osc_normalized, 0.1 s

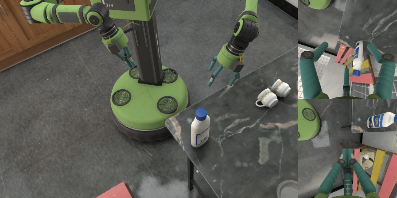R 415 145 267, 11 40 -91, 17 89 42, 2. L 383 470 197, 25 -33 -91, -2 94 -35, 102. Camera 1104 506 1082, -53 -25 -81, -26 96 -12

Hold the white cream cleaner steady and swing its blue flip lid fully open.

[0.004, 0.059, -0.027, 0.088, -0.016, -0.043, 1.00, 0.060, 0.016, -0.027, -0.076, -0.056, 0.012, -1.00]
